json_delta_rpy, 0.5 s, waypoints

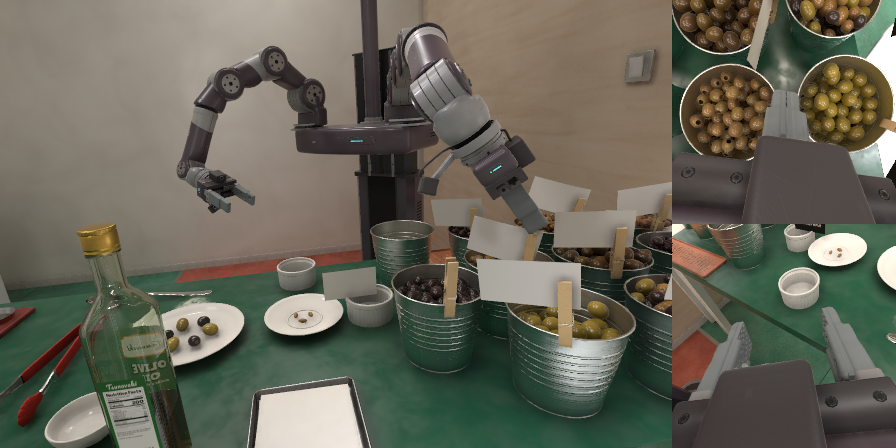R 467 -100 168, 2 94 -34, 100 -3 -1, 68. L 493 600 211, -29 50 -82, 91 40 -8, 0. Camera 1052 690 376, -75 -60 -29, -61 79 -7

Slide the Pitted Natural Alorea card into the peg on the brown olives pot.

{"right": {"position": {"x": -0.1, "y": -0.4, "z": 0.0}, "rotation": {"roll": 0.1, "pitch": 0.0, "yaw": 0.0}}, "left": {"position": {"x": 0.8, "y": 0.5, "z": 1.4}, "rotation": {"roll": 0.0, "pitch": 0.1, "yaw": 0.0}, "grip": 0.01}}
